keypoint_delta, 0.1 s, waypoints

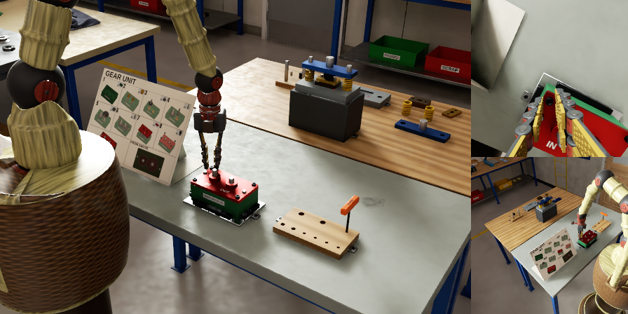R -73 880 1497, 1 100 0, 99 -1 -10, 19. Base. Camera 981, 0 50 87, 100 0 0

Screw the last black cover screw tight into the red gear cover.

R501500500505500473491500527 B500499500
